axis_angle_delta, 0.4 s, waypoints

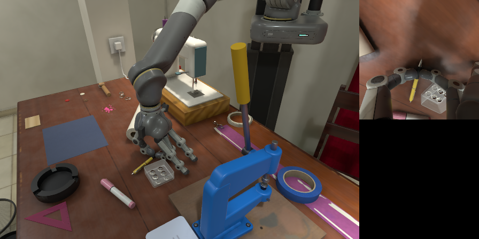R 677 -372 764, 0 0 -100, 20 98 0, 4, tips 0 -17 158, 30 125 157, 0 11 160, -30 123 159. Camera 1219 -133 1293, -80 -23 -55, -25 97 -3

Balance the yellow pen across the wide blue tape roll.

position: 0.0 0.0 -0.1; gripper: 0.0; thumb: 0.0 0.2 -0.2; index: 0.0 -1.2 1.0; middle: 0.0 -0.5 -0.2; ring: 0.0 -1.0 0.8
